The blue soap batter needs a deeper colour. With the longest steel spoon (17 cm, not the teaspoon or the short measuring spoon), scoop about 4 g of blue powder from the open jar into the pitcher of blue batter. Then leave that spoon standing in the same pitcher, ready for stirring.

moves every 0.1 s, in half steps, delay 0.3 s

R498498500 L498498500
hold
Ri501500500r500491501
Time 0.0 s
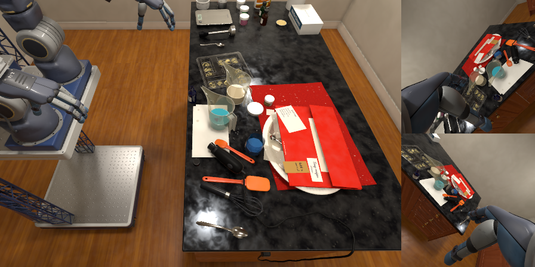C558 R424594319500600500600500501081t513490603i518589604m503590605r489590602e324535345 L465598407500600500400500499081t513510603i518411604m503411605r489410602e362527420

Rm501500500r500464495
Ri502500500m502500500r502447473
Rr502457456
Rr502481464
Rr501496481
hold
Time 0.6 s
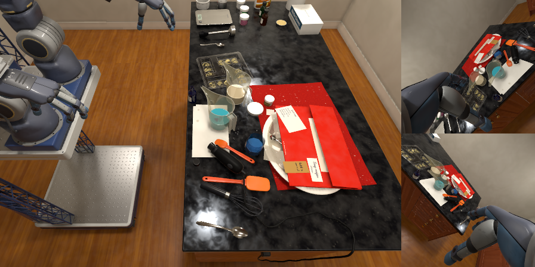C558 R424594319500600500600500501081t513490603i519589604m504590605r489565601e324535345 L465598407500600500400500499081t513510603i518411604m503411605r489410602e363527420

Rt500501500i500499500m500499500r500500495
R504504498498498500500t500512501i500485501m500488500
R515514492498492500500t500512501
R535530486496486502500t500514501i500488500m500488500
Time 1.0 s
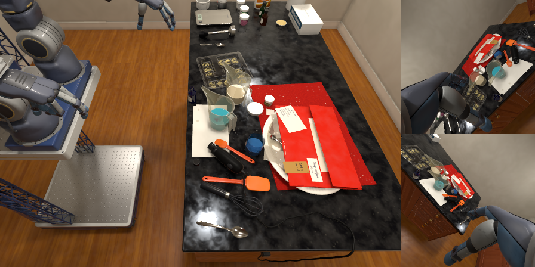C558 R424594319500600500600500501081t513489603i520589604m505590605r492533559e324535345 L465598407500600500400500499081t513510603i518411604m503411605r489410602e363527420

R554546478492478505500t500512500i500489500m500488500
R565554473489474507500t500513500i500488500m500488500
R567558473489472507500t500513500i500488500m500488500e628476492
R562556475491474507500i500495500e642478531
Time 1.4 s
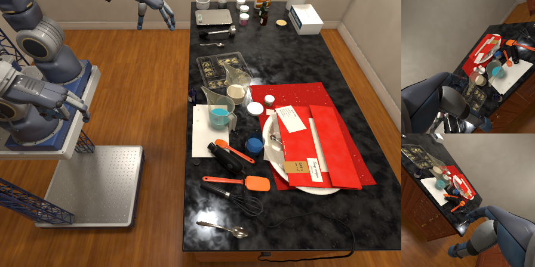C558 R427596318500600499600501505064t513500604i520575605m505579605r491534555e329533342 L465598407500600500400500499081t513510603i518411604m503411605r489410602e363527420

R550544478492478505500t500503500i500496500m500495500
R544534479492482501500i500499500m500499500e648504586
R544530479490482501500t500508498i500494499m500495499r500500499
R551544472490478503500t500504499i500498499m500498499r500501500
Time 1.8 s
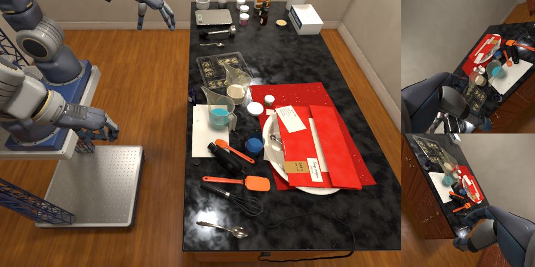C558 R443610311494599491596508526033t513516605i520561605m505564605r491534555e357527341 L465598407500600500400500499081t513510603i518411604m503411605r489410602e363527420

R565556473490472505500t501516496i499492498m500492497r500500499
R573566468489470507500t500497501i500503501m500500501r500500501
R575566468489470507500
R575564468489470505500 L496498500
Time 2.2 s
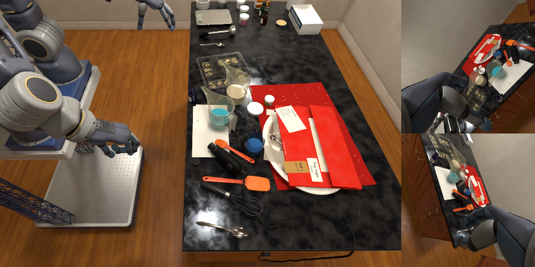C558 R452617307493598484592512537026t513520604i520558605m505560605r491534555e388531356 L465598407500600500400500499081t513510603i518411604m503411605r489410602e362527420

R573564470489470505500
R573564470489470507500t500499500m500501500
R575562468489468507500
R575562468489468505500e571582470
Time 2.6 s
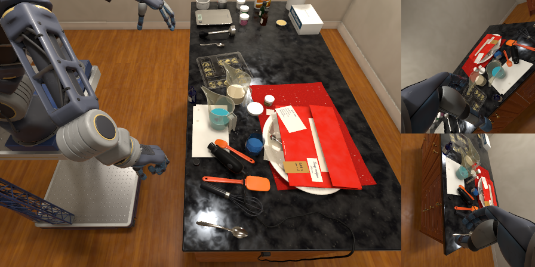C558 R469631300492596475580521556025t513521604i520559606m505559605r491534556e414545352 L465598407500600500400500499081t513510603i518411604m503411605r489410602e362527420

R573564468489470505500
R571564470489470505500
R569564470487470505500
R558566476489470505500
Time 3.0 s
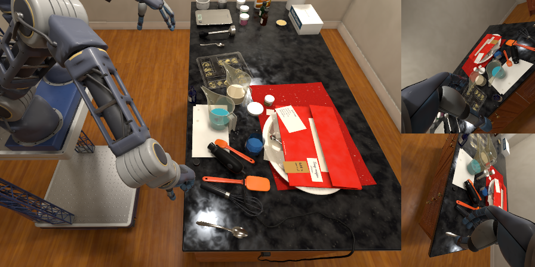C558 R488647291495593464561532572028t513519604i520560606m505560606r491534556e431561345 L465598407500600500400500499081t513510603i518411604m503411605r489410602e362527420

R540568482489470507500
R521566490489472505500
R508564497490474505500e516554500
R498550500492478505500
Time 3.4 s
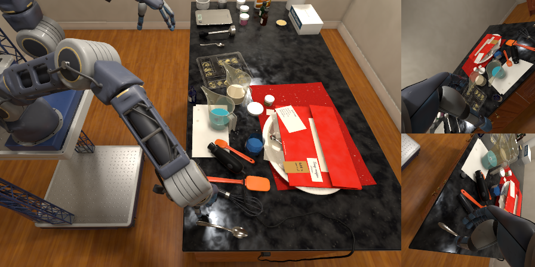C558 R503662285499589455542541581028t513519604i520560606m505560606r491534556e442581337 L465598407500600500400500499081t513510603i518411604m503411605r489410602e362527420

R498534502494486503500
R498514502496494500500
hold
hold
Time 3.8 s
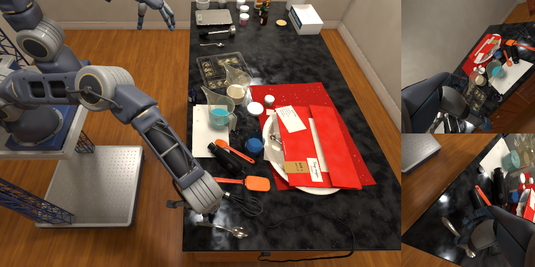C558 R506675283503587450525548584028t513519604i520560606m505560606r491534556e446593335 L465598407500600500400500499081t513510603i518411604m503411605r489410602e362527420

hold
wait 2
R496496500
hold
hold
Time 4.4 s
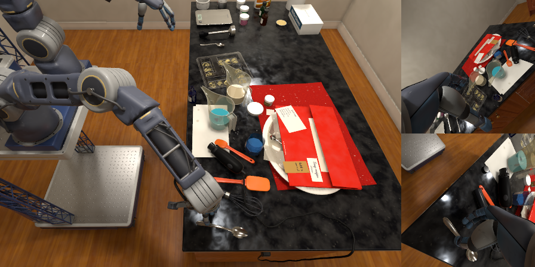C558 R506678284505585448521550584028t513519604i520560606m505560606r491534556e446594336 L465598407500600500400500499081t513510603i518411604m503411605r489410602e362527420

hold
R498500498
R496504496500498500500
R496508496
R496508496
R496508496
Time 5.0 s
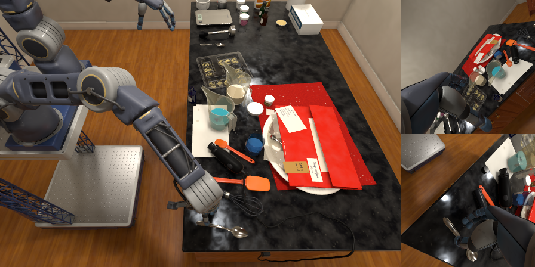C558 R506678284505585448521550584028t513519604i520560606m505560606r491534556e446594336 L465598407500600500400500499081t513510603i518411604m503411605r489410602e362527420

R495508494
R497508494500498500500
R498508496
R496508496
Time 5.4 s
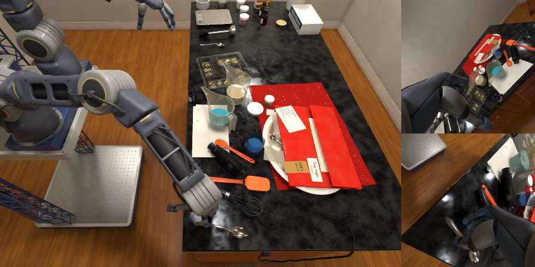C558 R505680283505585448520550584028t513519604i520560606m505560606r491534556e446595335 L465598407500600500400500499081t513510603i518411604m503411605r489410602e362527420

R496508496
R498508498
R498508500
R498508500
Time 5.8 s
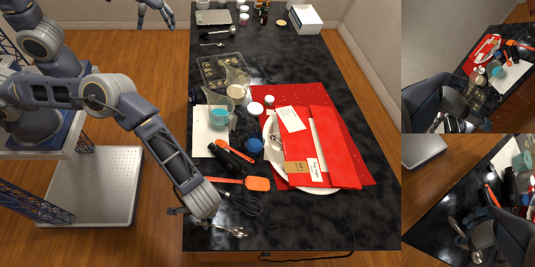C558 R505682281506585448519550584028t513519604i520560606m505560606r491534556e446597334 L465598407500600500400500499081t513510603i518411604m503411605r489410602e362527420

R498508500
R498508500
R498508500
R498508500
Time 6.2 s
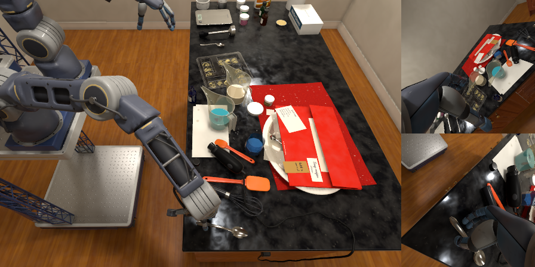C558 R505685281506585448519550584028t513519604i520560606m505560606r491534556e446598333 L465598407500600500400500499081t513510603i518411604m503411605r489410602e362527420

R498506500i500501500
R498496500
hold
Ri501503500
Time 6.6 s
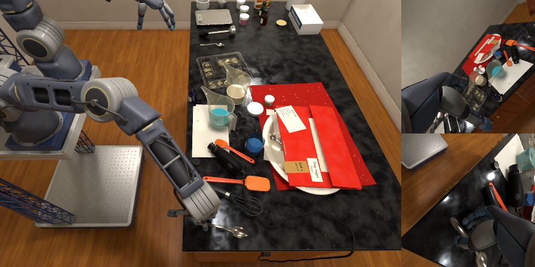C558 R505686281506585448519550585027t513519604i520558605m505560606r491534556e447599333 L465598407500600500400500499081t513510603i518411604m503411605r489410602e362527420

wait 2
R498498500
R498498498t500505500i500497501m500494500
R502500496
R504504496500502498500t500505500i500495500m500494500
R502504496t500504500i500494500m500494500
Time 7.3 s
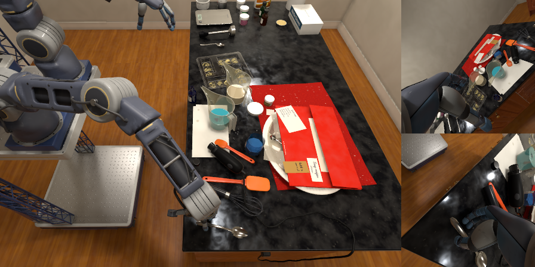C558 R505686281506585448519550584028t513519604i520560605m505560606r491534556e446599333 L465598407500600500400500499081t513510603i518411604m503411605r489410602e362527420

R500504496t500504500i500494500m500494500
R498504496t500504500i500495500m500494500
R498504496t500504500i500495500m500494499
R498502498t500504500i500495500m500494499
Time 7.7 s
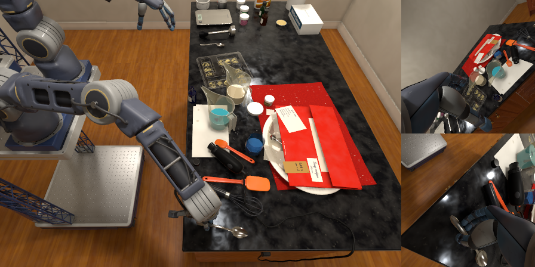C558 R506687280506585448520550584016t513525604i520554605m505553606r491534556e447600332 L465598407500600500400500499081t513510603i518411604m503411605r489410602e362527420

R498502500t499500500i500495500m500495500
Rt500505498i499499499m500499499
Rt501513496i499496498m500495497r500500498
Rt502519493i498494497m499493496
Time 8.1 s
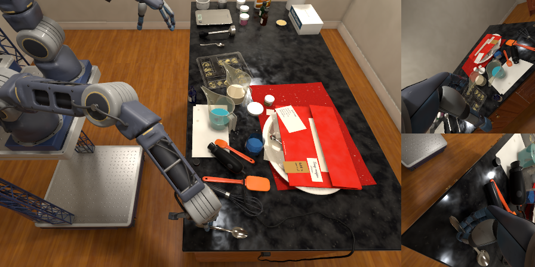C558 R506688280506585448520550584005t513528605i520546605m505545605r491534556e446601331 L465598407500600500400500499081t513510603i518411604m503411605r489410602e362527420

Rt501516494i498492497r500500497
Rt501514495
R498496502498500500500r500500498
R498488502492500503500r500500498
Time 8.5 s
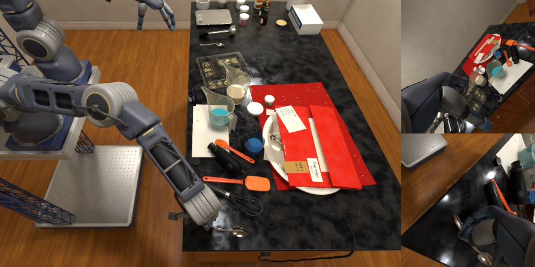C558 R506688280506585448520550584000t513532604i520544605m505542604r491534554e447601331 L465598407500600500400500499081t513510603i518411604m503411605r489410602e362527420

R498478502484500504500r500500498
R498466504474500505500
R501456506469500507500m500493496r500500498
R503448508465500508500
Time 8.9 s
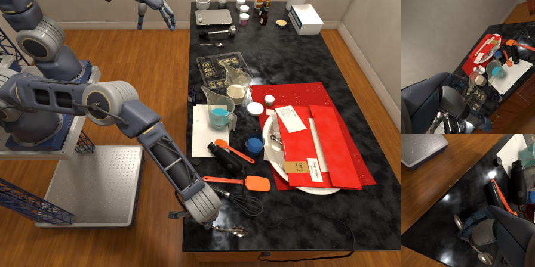C558 R506687280505584446520552583000t513532604i519544605m504542604r491534552e447601333 L465598407500600500400500499081t513510603i518411604m503411605r489410602e362527420

R503446510463500508500
R503444512463500508500i499494498r500501498
R503446512463500508500e504510570
R506448515464502506500e502520570
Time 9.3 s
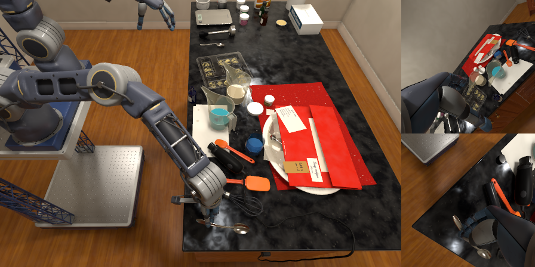C558 R506680280502573432517567572000t512532604i519543604m504542604r491534550e448597345 L465598407500600500400500499081t513510603i518411604m503411605r489410602e362527420

R513450525464502500500e498518571
R518454534463502494500t501514494r500501499e494518573
R520460538467502492500e493524567
R518468532475502491500e494526553
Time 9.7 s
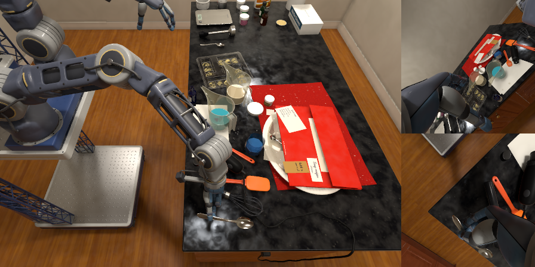C558 R508666282498548413512587548000t512532604i519543605m504542604r491535548e448598360 L465598407500600500400500499081t513510603i518411604m503411605r489410602e362527420

R512478521483500494500
R505490510492500497500
hold
hold
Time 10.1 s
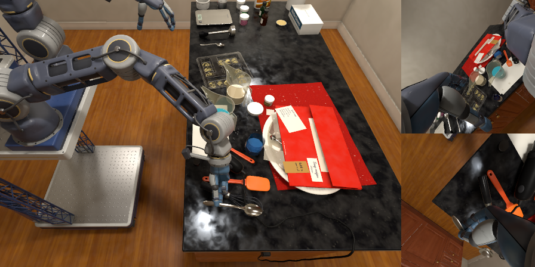C558 R512657289498527404518595526000t512532604i519543605m504542604r491536547e447602374 L465598407500600500400500499081t513510603i518411604m503411605r489410602e362527420

hold
hold
hold
R496498498t501514495m500492495
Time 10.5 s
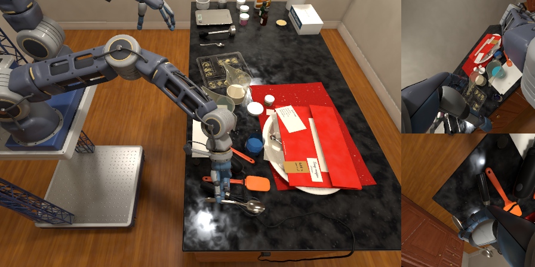C558 R513656291499523403519596522000t512532604i519542605m504542604r491536547e447603376 L465598407500600500400500499081t513510603i518411604m503411605r489410602e362527420

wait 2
R500498504498496500500
R505498508496490502500t501514495i500496498m503494496
R511496513492480505500t501513496m503494497
R516494518490472505500t501512496i500497498m502494497
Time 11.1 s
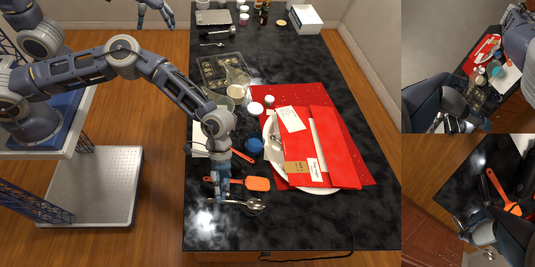C558 R513656290499523403519596522000t511531604i519542605m502541603r491536547e447603376 L465598407500600500400500499081t513510603i518411604m503411605r489410602e362527420

R519492522489468505500t501511496i499498499m499494497
R519494522487466507500i499499499
R521494522487466507500
R523492524487466507500t501510496
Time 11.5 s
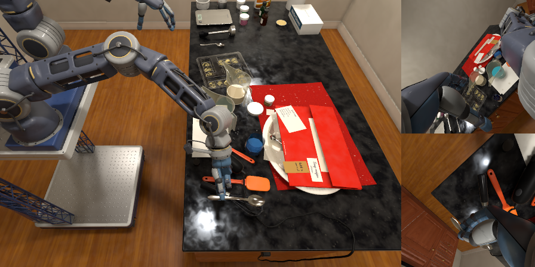C558 R515656292509519402514597520000t512531604i520541604m506542604r491536547e446602379 L465598407500600500400500499081t513510603i518411604m503411605r489410602e362527420

R521492522487466507500
R521492522489466507500
R521494522489466507500
R521494522487466507500
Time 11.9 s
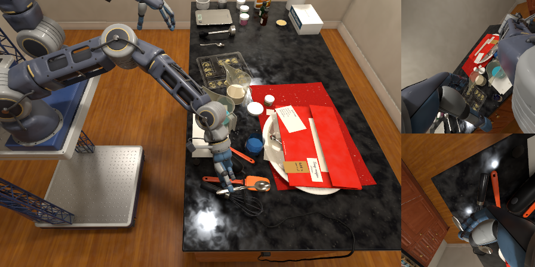C558 R521655297532511406505599513000t512532604i519543604m505542604r491536547e444599384 L465598407500600500400500499081t513510603i518411604m503411605r489410602e362527420

R522492522487466505500
R522492520489466505500
R520492518489466507500t501509497i500498500
R520492520487466507500
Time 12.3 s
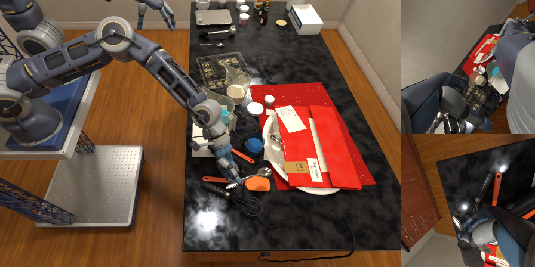C558 R527653303555505417496600504000t512532604i519543604m505542604r491536547e442595385 L465598407500600500400500499081t513510603i518411604m503411605r489410602e362527420

R522492522487466507500
R522492520487466507500m500493496
R522492518489466507500
R522492520489466507500
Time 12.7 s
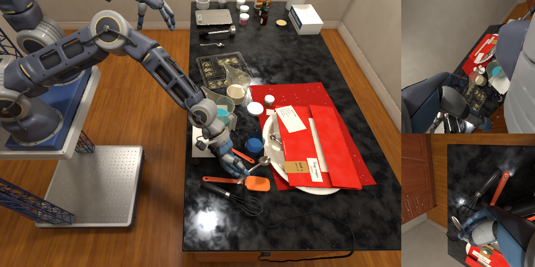C558 R533652308574502433491599493000t512532604i519543604m505542604r491536547e441589382 L465598407500600500400500499081t513510603i518411604m503411605r489410602e362527420

R524490519487466507500
R524492519487464507500e502482464
R524490517489464507500
R526492521489462507500
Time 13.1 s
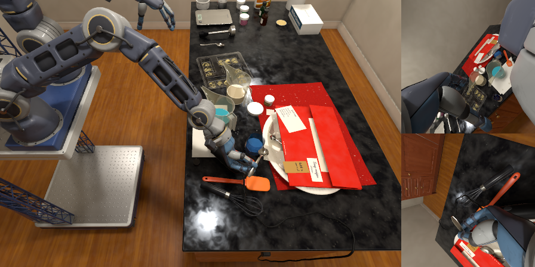C558 R539651313590501457489597479000t512531604i520543605m507542604r491536547e441583375 L465598407500600500400500499081t513510603i518411604m503411605r489410602e362527420

R524490521487464507500
R524492519487466507500
R524492517487466507500e502494445
R524492519487464507500e501496436
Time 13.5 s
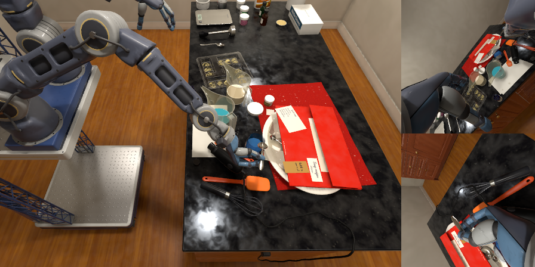C558 R546649318598503482491594467000t513531604i520543605m507542604r491536547e441579367 L465598407500600500400500499081t513510603i518411604m503411605r489410602e362527420

R524494521489466507500e499496420
R522492516491470507500e496500406
R515492512492476505500e495506414
R509492507494484503500e493508436
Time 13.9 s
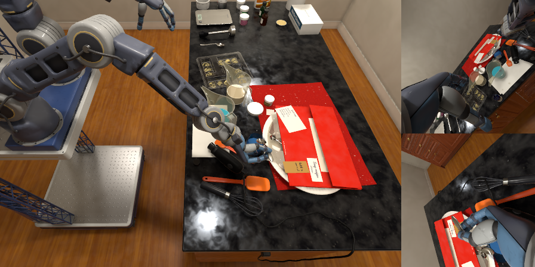C558 R551648324599509507495590456000t513531604i520543605m507542604r491536547e441577355 L465598407500600500400500499081t513510603i518411604m503411605r489410602e362527420

R502492504e496506464
Re498502486
R496498502500498500500
hold
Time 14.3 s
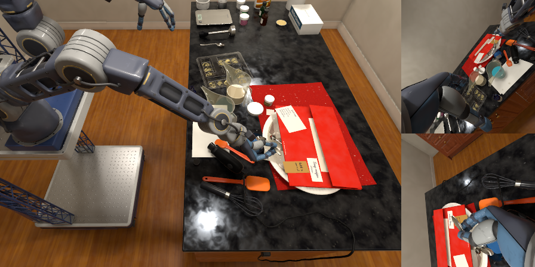C558 R556647327596514524500587450000t513531604i520543605m507542604r491536547e440578338 L465598407500600500400500499081t513510603i518411604m503411605r489410602e362527420

R498500500
hold
hold
R495508507494500499500t502510497i500499499m498493496
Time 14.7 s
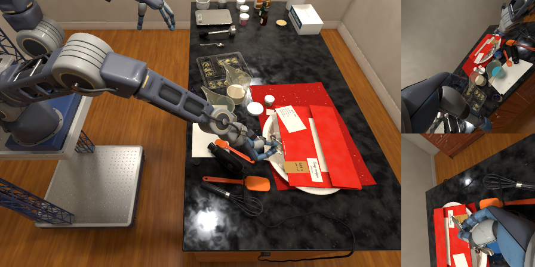C558 R556647327596514525500587450000t513531604i520543605m507542604r491536547e440578336 L465598407500600500400500499081t513510603i518411604m503411605r489410602e362527420

R493504513485500496500
R492496521481502494500
R492492519481502494500
R494492517479500492500
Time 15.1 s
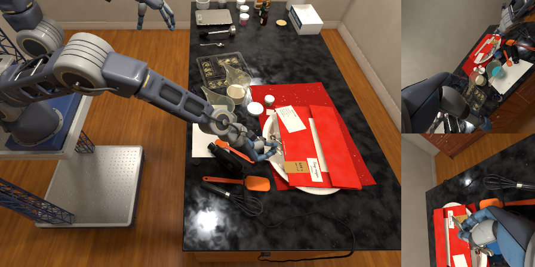C558 R555648327596514525501586448000t513531604i520543604m507542604r491536547e441578340 L465598407500600500400500499081t513510603i518411604m503411605r489410602e362527420

R494496519475502491500
R495500527469502491500
R493510525467500492500e494594613
R492524523467500492500e491616604
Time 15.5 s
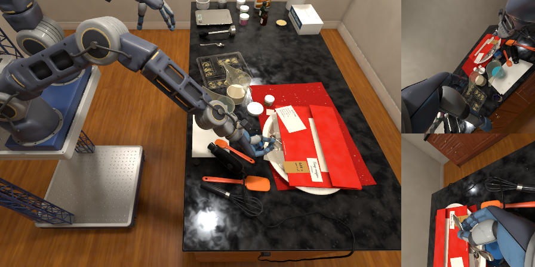C558 R554648331596513523504577437000t514532604i520544604m507541604r491536547e443582366 L465598407500600500400500499081t513510603i518411604m503411605r489410602e362527420

R494532523471500491500e488614578
R496534519475502493500e488600552
R495532511483502496500e491576529
R497528506
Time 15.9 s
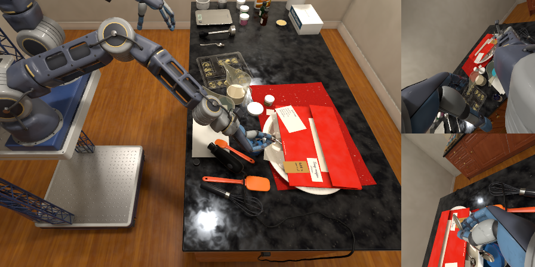C558 R553651337597513520508560420000t514532604i520544604m507541603r491536547e441600390 L465598407500600500400500499081t513510603i518411604m503411605r489410602e362527420

R498522496508500501500
R499518492521500504500
R499516488529500505500
R499516488533500506500
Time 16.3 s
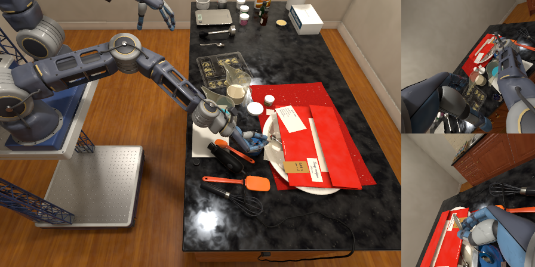C558 R553658340598512518510549413000t514532604i520544604m507541603r491536547e439616397 L465598407500600500400500499081t513510603i518411604m503411605r489410602e362526420

R501516488533500506500
R501516490533500506500t499509497
R499512488533500506500
R498504486535500506500
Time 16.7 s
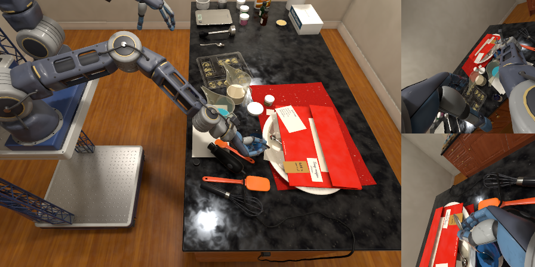C558 R553662338597512520508563423000t514532604i520544604m507541603r491536547e443608390 L465598407500600500400500499081t513510603i518411604m503411605r489410602e362526420

R500500482535500506500
R502496478533500506500
R497496476533504506500
R496496478533508504500
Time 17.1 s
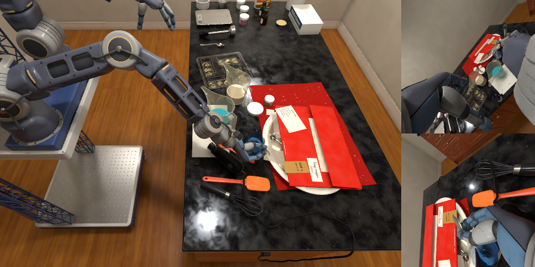C558 R554665335597510522504582444000t513531604i520543604m507541603r491536547e446599376 L465598407500600500400500499081t513510603i518411604m503411605r489410602e362526420

R492498481533510504500e499482440
R490500481533510504500
R488498481532512502500
R486500485532514502500
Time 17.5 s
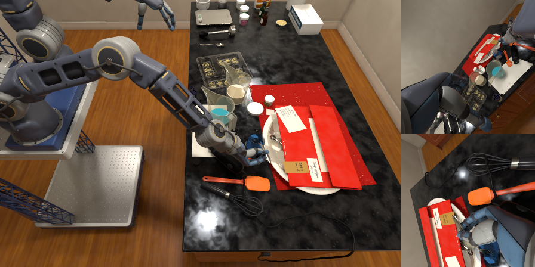C558 R554665331597509522500593463000t513531604i520543604m507541603r491536547e447592360 L465598407500600500400500499081t513510603i518411604m503411605r489410602e362526420

R483498488530516501500
R481494490528518501500
R479488492528520499500
R477482492526520499500
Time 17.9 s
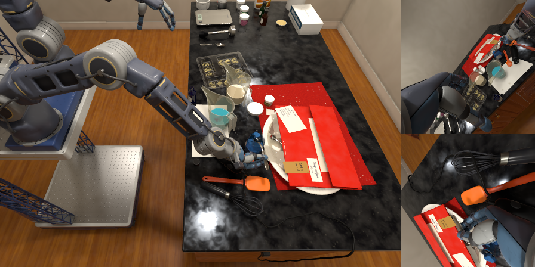C558 R552665326599506514495599490000t513531604i520543604m507541603r491536547e446589351 L465598407500600500400500499081t513510603i518411604m503411605r489410602e362527420

R479482494522516498500t501510497m498495497
R485484496516512498500
R492490497510508499500
hold
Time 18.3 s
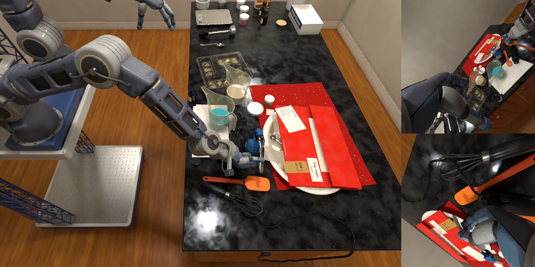C558 R548663324600505500495599512000t513531604i520543604m507541603r491536547e444584348 L465598407500600500400500499081t513510603i518411604m503411605r489410602e362527420

hold
hold
hold
R498496502
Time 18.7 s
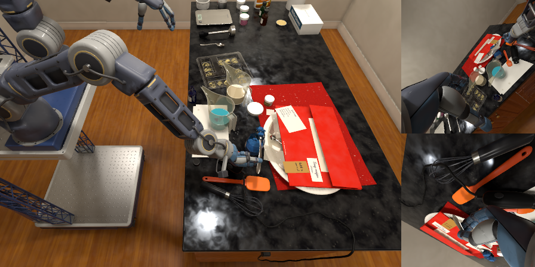C558 R546661323600504494497598520000t513532604i520543604m505542604r491536547e443581348 L465598407500600500400500499081t513510603i518411604m503411605r489410602e362527420

hold
hold
hold
R500496502494496499500
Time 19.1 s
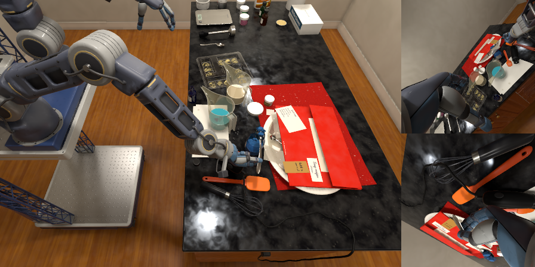C558 R546661323600504494497598520000t513532604i520543604m505542604r491536547e443581348 L465598407500600500400500499081t513510603i518411604m503411605r489410602e362527420

R504494504490492497500
R510492503484486498500
R514492502477482496500
R514492502473480495500
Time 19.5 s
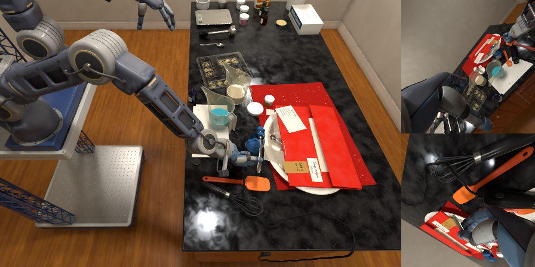C558 R547661323600503496498598517000t513532604i520544604m505542604r491536547e443581348 L465598407500600500400500499081t513510603i518411604m503411605r489410602e362527420

R515492504473480495500
R517488504475480495500
R515488504475480495500
R515490504475482495500
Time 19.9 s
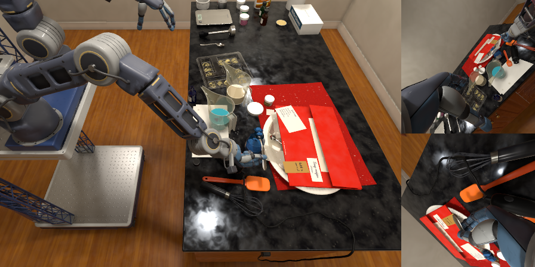C558 R550660324600501510499600500000t513532604i520544604m505542604r491536547e444584350 L465598407500600500400500499081t513510603i518411604m503411605r489410602e362527420

R515492504474482497500
R511490507473486495500
R505490510471490495500
R500492514469494495500
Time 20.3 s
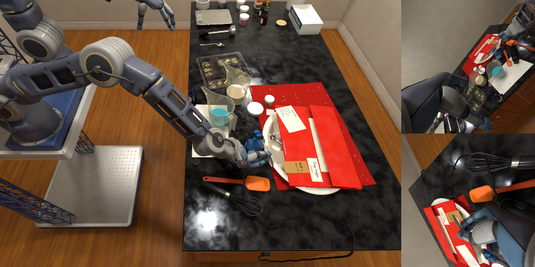C558 R554658326597501524504598481000t513532604i520544604m505542604r491536547e445587351 L465598407500600500400500499081t513510603i518411604m503411605r489410602e362527420

R496494517469498493500
R494494519469502493500
R494490519467502494500
R494488519467500494500
